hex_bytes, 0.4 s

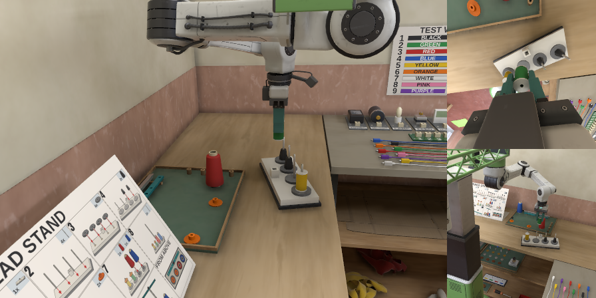R 143 347 1006, 0 100 0, 18 0 98, 31. Base. Camera 548, -2 38 93, 100 4 0

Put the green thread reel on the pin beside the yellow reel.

6008D9821800800800FFF800800800
